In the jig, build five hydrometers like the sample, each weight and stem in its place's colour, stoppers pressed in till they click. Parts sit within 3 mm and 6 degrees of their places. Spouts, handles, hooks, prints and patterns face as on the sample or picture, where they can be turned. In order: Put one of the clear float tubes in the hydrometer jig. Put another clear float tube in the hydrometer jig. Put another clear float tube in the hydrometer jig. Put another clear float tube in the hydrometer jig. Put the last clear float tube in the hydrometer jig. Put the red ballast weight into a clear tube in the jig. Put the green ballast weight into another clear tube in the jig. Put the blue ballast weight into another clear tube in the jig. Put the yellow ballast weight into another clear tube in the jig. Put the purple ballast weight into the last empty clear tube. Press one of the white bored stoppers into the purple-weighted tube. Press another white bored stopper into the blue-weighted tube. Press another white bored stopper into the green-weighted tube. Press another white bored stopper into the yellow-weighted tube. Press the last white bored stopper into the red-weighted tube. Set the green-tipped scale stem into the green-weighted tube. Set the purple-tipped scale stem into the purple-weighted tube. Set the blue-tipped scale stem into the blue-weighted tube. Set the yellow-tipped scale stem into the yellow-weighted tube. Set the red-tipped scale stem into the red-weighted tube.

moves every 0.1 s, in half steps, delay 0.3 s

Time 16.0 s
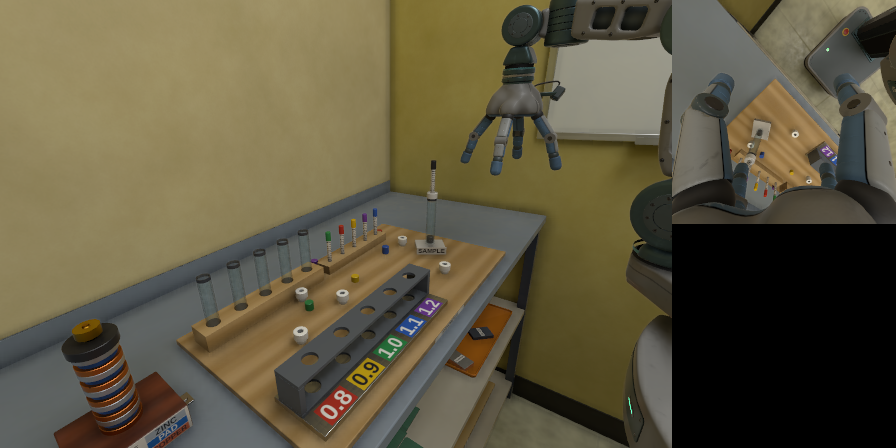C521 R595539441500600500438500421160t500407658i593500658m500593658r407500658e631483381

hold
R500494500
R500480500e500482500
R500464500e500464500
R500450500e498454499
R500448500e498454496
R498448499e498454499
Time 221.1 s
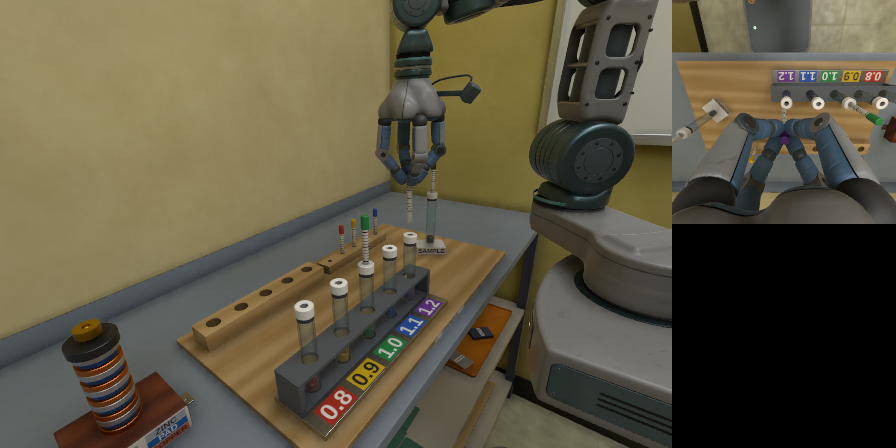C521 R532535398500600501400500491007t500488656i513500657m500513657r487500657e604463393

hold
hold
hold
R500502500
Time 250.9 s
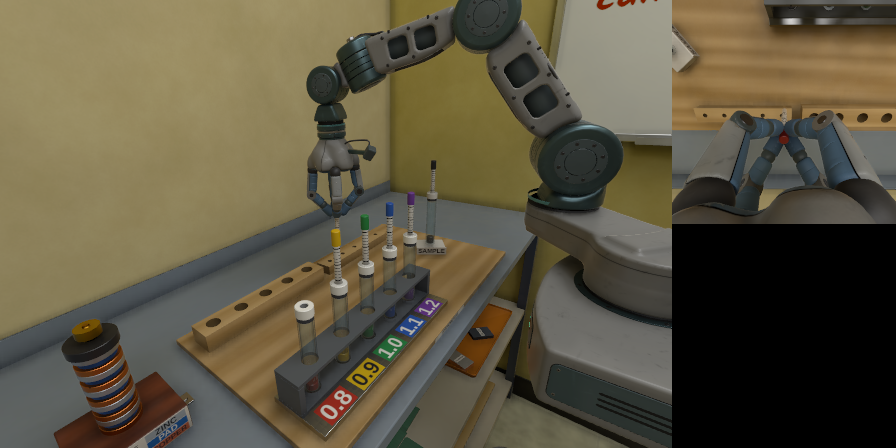C521 R496556423500600501400500492007t500486655i514500654m500513654r487500655e563473403

R488452400
R489452398
R488454400
R488456400
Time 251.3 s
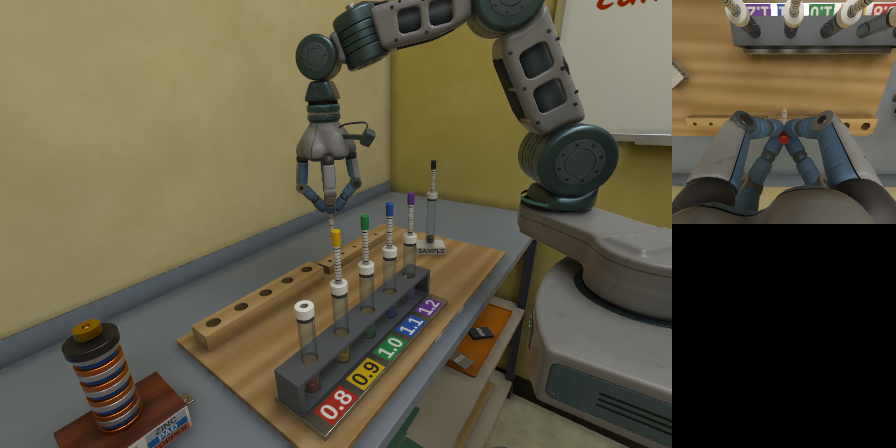C521 R494548404500600501400500492007t500486655i514500654m500513654r487500655e564469395

R487460397
R487466395
R488478393
R487490390e473510465
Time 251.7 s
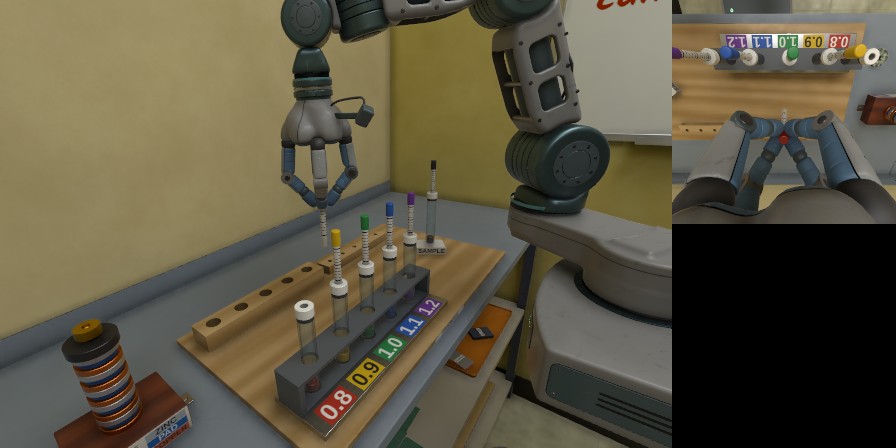C521 R491537380500600500400500492007t500486655i514500654m500513654r487500655e563467387

R486500392
R489506398
R491508421
R494508448
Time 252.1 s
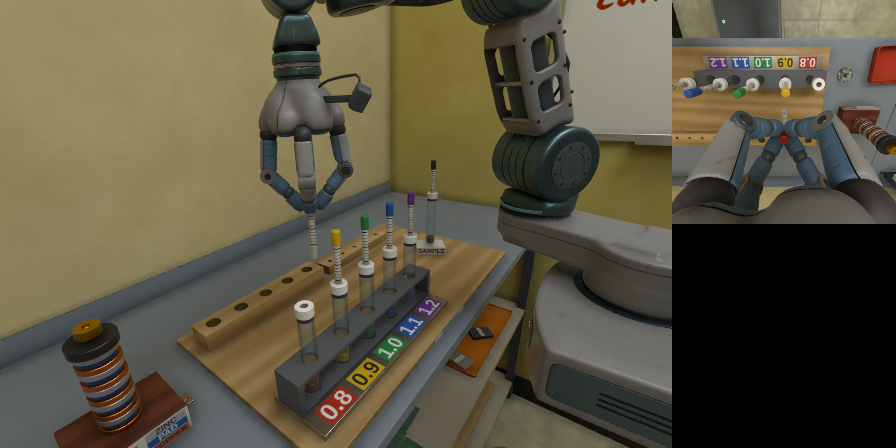C521 R488534357500600500400500492007t500486655i514500654m500513654r487500655e556469379

R498504474
hold
hold
hold
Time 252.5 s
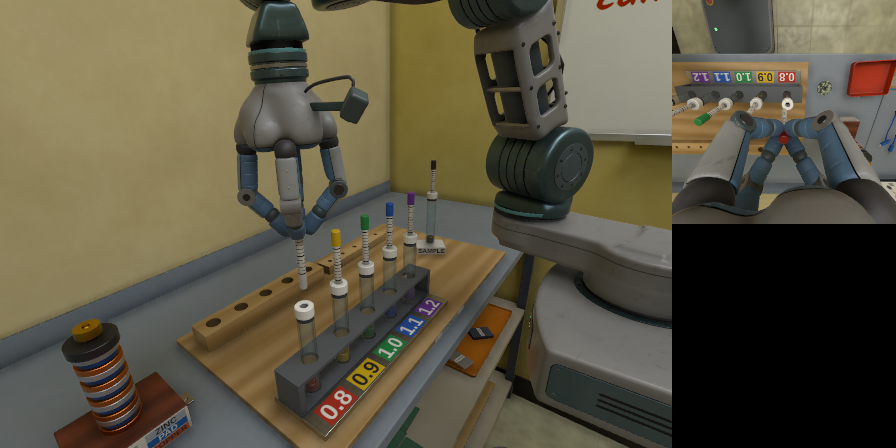C521 R487535344500600500400500492007t500486655i514500654m500513654r487500655e552470373

hold
hold
hold
R500502500
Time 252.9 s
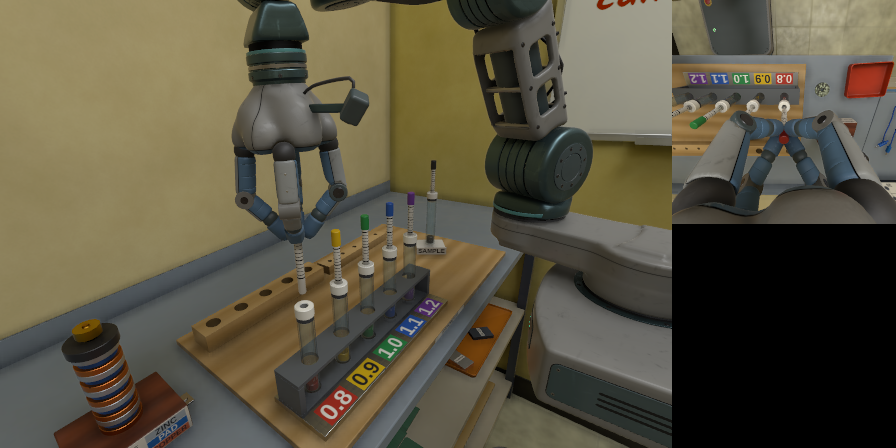C521 R487535344500600500400500492007t500486655i514500654m500513654r487500655e552470373

R500508500
R500512500
R499512502
R499510502
R500510500
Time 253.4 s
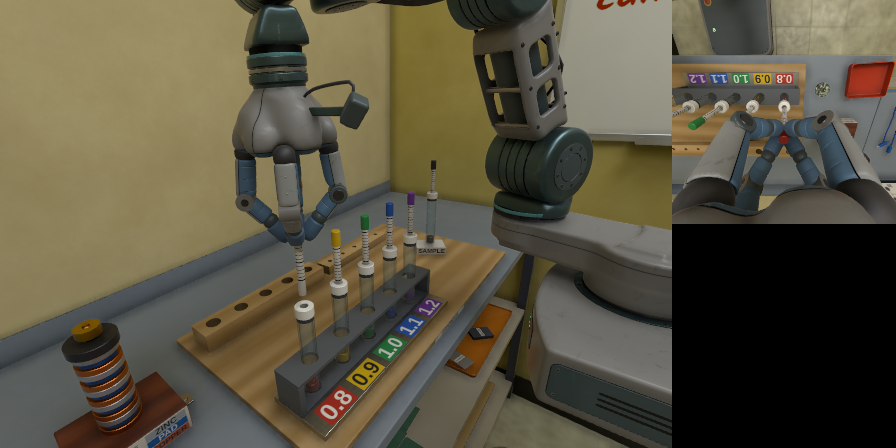C521 R487537344500600500400500492007t500486655i514500654m500513654r487500655e552470373

R500512500
R500512500
R500512500
R502510501
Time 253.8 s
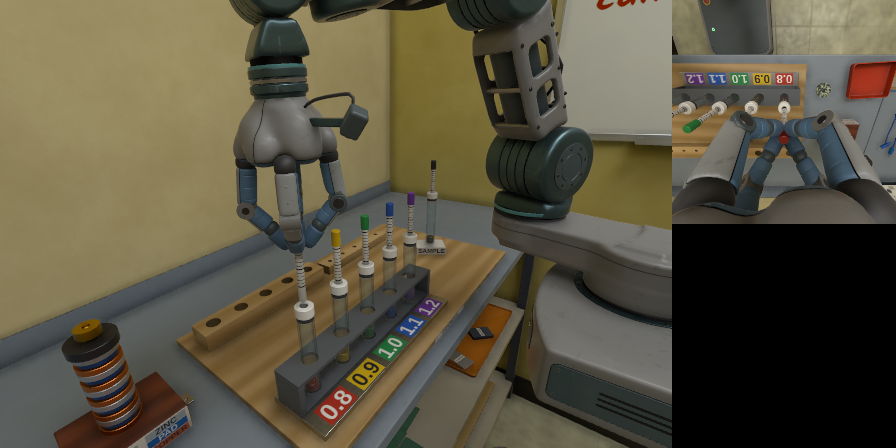C521 R487540344500600500400500491007t500486655i514500654m500513654r487500655e552470373

R502510501
R500512500
R498514499
R500514500
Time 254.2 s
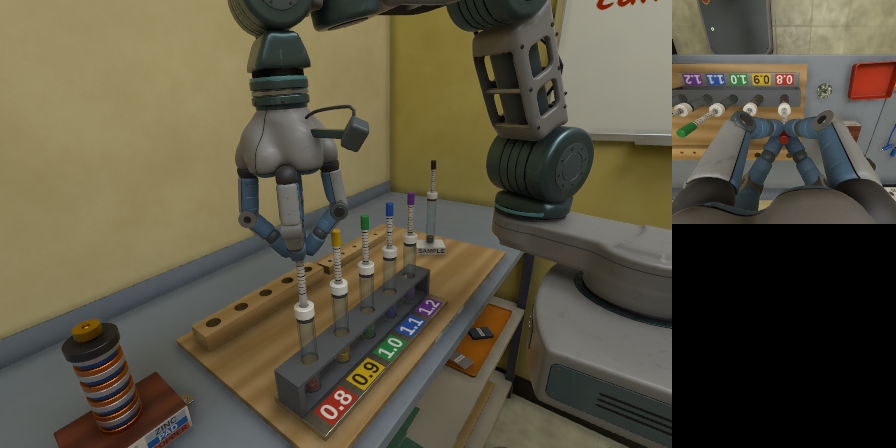C521 R487541344500600500400500492007t500486655i514500654m500513654r487500655e552470374

R502514501t500508496i486500492m500487493
R500514500
R500512500
R500508500
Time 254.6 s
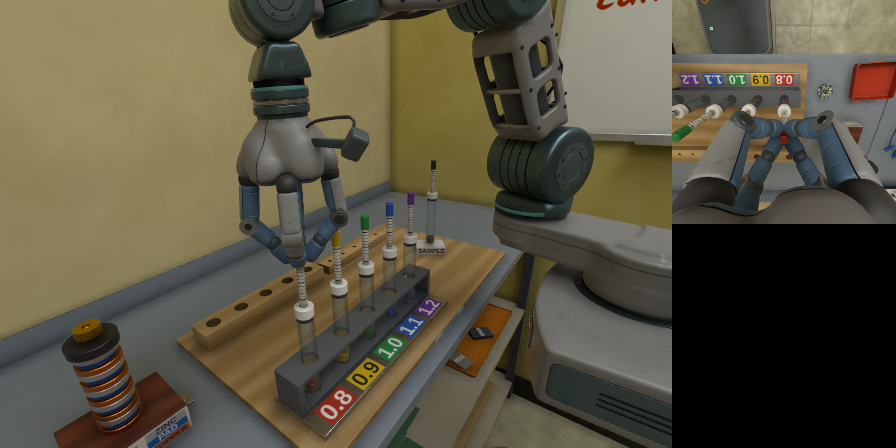C521 R487544344500600500400500492007t500486655i514500654m500513654r487500654e552470374

hold
hold
R500504500t500505497i490500494m500491495r510500494
R500502500t500502500i497500499m500497499r503500499
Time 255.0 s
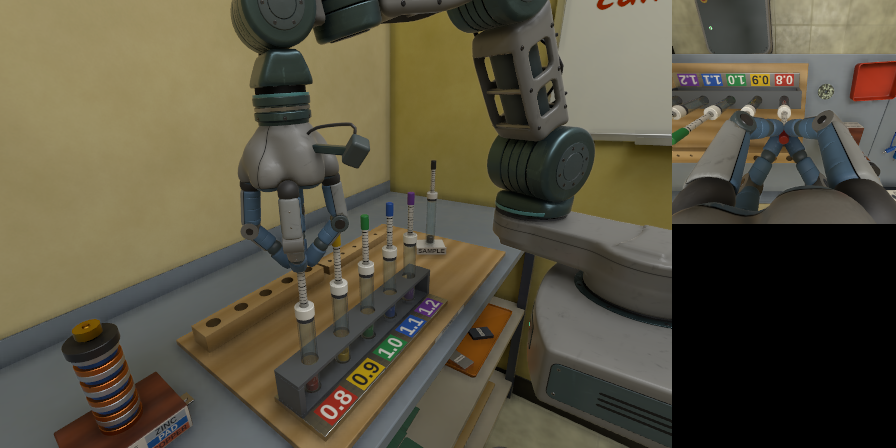C521 R487545344500600500400500492009t500485655i515500655m500514655r486500655e552471374

Rt500499500i501500500m500501500r499500500
Rt500497500i503500500m500503500r497500500
Ri503500500m500503500r497500500
Rt500498500
Rt500498500m500503500r497500500
Rt500496501i503500501m500504501r495500501
R500498500t500491502i509500502m500510502r490500502
R500490500t500479502i522500502m500522502r479500502
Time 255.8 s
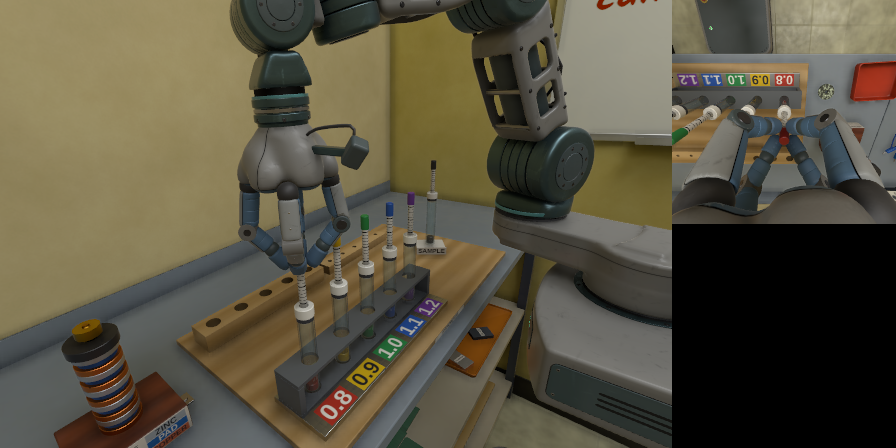C521 R487545344500600500400500492015t500482655i517500655m500517655r483500655e552471373

R500480500t500477501i524500502m500524502r477500501
R500468500r482500501
R501458503
R506442516t500498500i504500500m500504500
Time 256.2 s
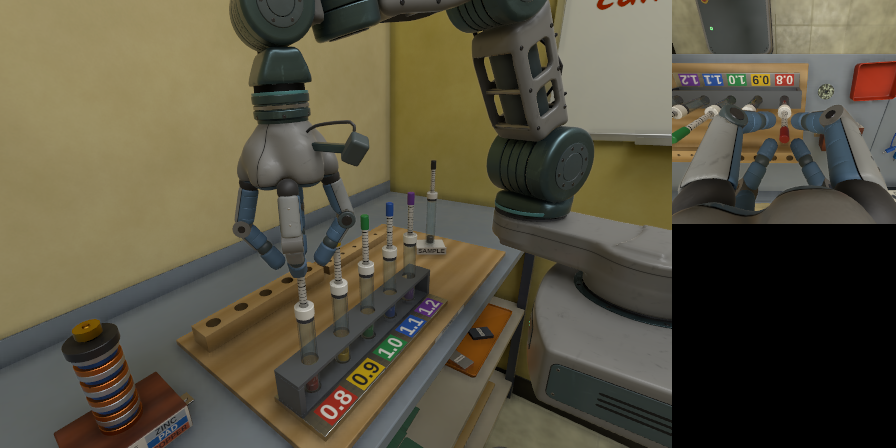C521 R487543344500600500400500492052t500463657i535500657m500535657r465500657e552470373

R511428529
R515418539
R514416541500500500500
R513420538e517484504
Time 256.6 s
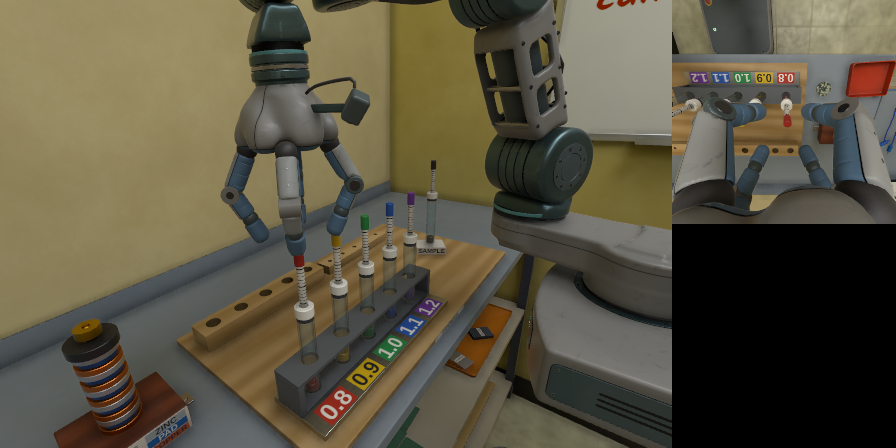C521 R488531347500600500400500492069t500456657i544500657m500544657r456500658e554468375

R515426534e513486499
R512444525
R507464519
R500484510
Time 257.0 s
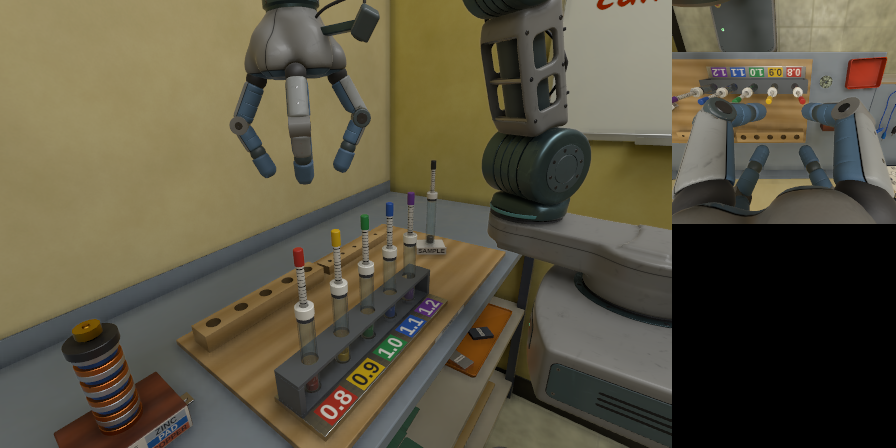C521 R491512356500600499400499492069t500456657i544500657m500544657r456500658e558465377

R499496502
R500500500
hold
hold
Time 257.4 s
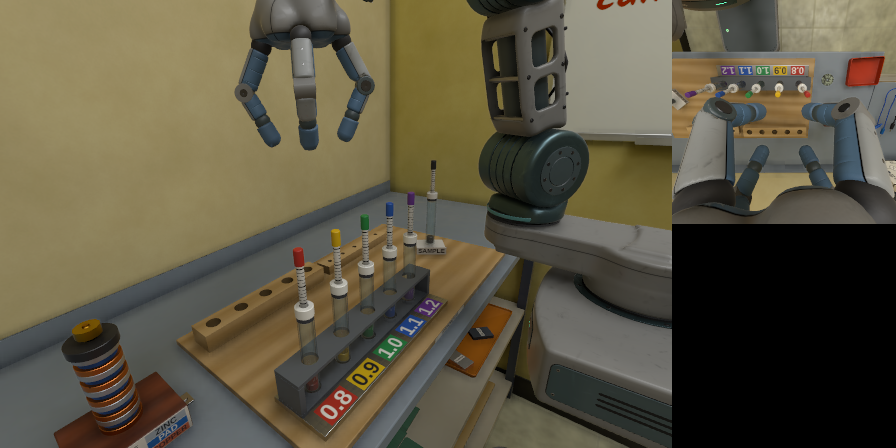C521 R492509358500600500400500492069t500456657i544500657m500544657r456500658e558465377

hold
hold
hold
hold
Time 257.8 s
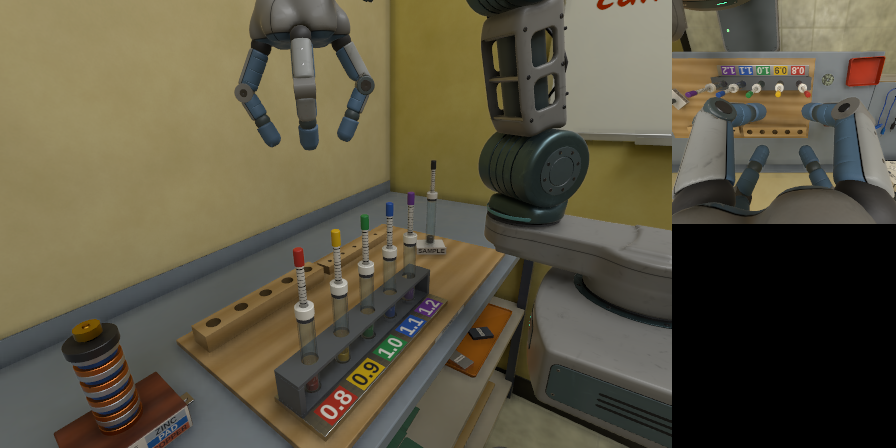C521 R492509358500600500400500492069t500456657i544500657m500544657r456500658e558465377

hold
hold
hold
hold
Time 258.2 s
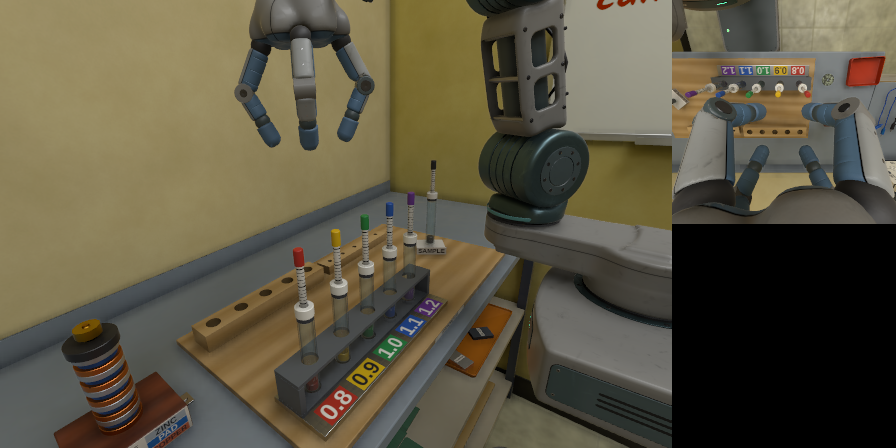C521 R492509358500600500400500492069t500456657i544500657m500544657r456500658e558465377

hold
hold
hold
hold
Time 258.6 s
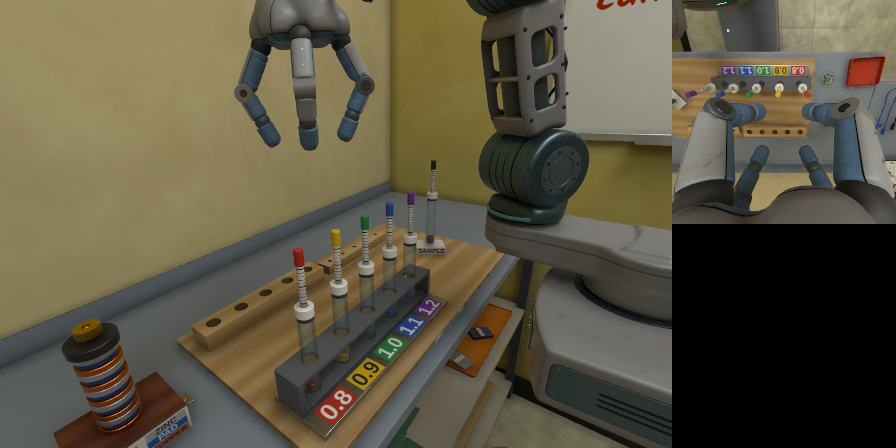C521 R492509358500600500400500492069t500456657i544500657m500544657r456500658e558465377

done
